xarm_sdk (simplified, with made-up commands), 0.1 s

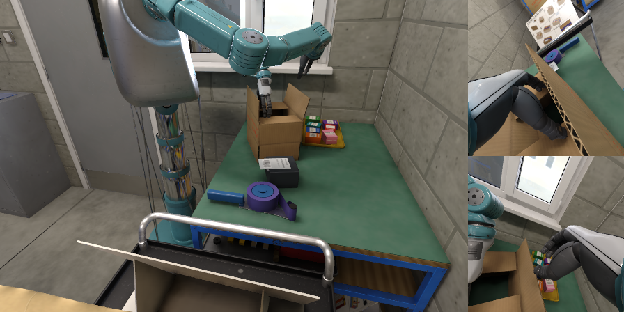R 525 -240 1181, -4 41 -91, 77 59 24, 30, tips 15 24 125, 21 70 125, 4 69 125. L 401 -157 1018, 0 -1 -100, 24 97 0, 96, tips 16 9 123, 21 -104 125, 4 -106 125. Base. Camera -119 -1125 1409, 31 81 -49, 93 -38 -3
right.set_servo_cartesian([525.4, -240.3, 1181.1, 165.2, -19.9, 132.9])
right.set_gripper_position(266)
right.move_thumb(14.7, 24.3, 124.6)
right.move_index(20.9, 69.6, 125.3)
right.move_middle(4.3, 69.1, 125.4)
left.set_servo_cartesian([401.4, -157.1, 1018.4, -179.8, 0.3, 166.1])
left.set_gripper_position(850)
left.move_thumb(15.6, 9.0, 122.7)
left.move_index(21.5, -103.7, 124.9)
left.move_middle(4.1, -106.3, 125.2)
base.move(0.0, 0.0, 0.0)

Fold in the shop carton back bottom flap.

right.set_servo_cartesian([538.1, -239.5, 1178.5, 168.5, -14.7, 138.9])
right.set_gripper_position(269)
right.move_thumb(14.3, 24.3, 124.6)
right.move_index(20.9, 68.9, 125.3)
right.move_middle(4.3, 69.0, 125.4)
left.set_servo_cartesian([400.6, -157.0, 1016.7, -179.7, 0.1, 166.1])
left.move_thumb(16.1, 6.9, 123.9)
left.move_index(21.5, -105.4, 124.7)
left.move_middle(3.5, -107.1, 125.3)
